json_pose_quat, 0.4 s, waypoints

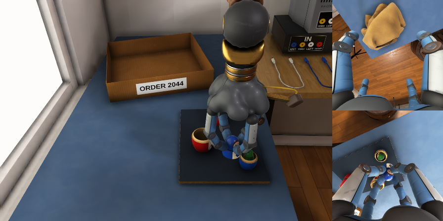R 533 -305 103, 0 0 -100, 100 9 0, 23, tips 0 -20 178, 22 0 178, 0 23 178, -22 0 178. L 715 401 253, 0 0 -100, 0 -100 0, 195, tips 0 110 179, 110 0 179, 0 -110 179, -110 0 179. Camera 780 144 571, -16 -79 -59, -97 25 -6
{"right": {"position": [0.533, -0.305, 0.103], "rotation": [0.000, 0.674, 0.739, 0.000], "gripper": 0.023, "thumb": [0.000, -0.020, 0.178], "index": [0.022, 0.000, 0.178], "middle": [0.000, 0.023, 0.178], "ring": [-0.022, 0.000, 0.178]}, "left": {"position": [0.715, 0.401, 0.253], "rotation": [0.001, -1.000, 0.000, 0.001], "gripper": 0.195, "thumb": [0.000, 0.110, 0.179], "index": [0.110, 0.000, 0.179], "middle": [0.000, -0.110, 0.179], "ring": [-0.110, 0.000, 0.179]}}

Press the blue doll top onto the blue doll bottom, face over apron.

{"right": {"position": [0.509, -0.301, 0.118], "rotation": [-0.001, 0.407, 0.913, 0.000], "gripper": 0.008, "thumb": [0.000, 0.006, 0.162], "index": [-0.014, 0.000, 0.153], "middle": [0.000, -0.014, 0.153], "ring": [0.015, 0.000, 0.153]}, "left": {"position": [0.715, 0.402, 0.253], "rotation": [0.001, -1.000, 0.000, 0.000]}}
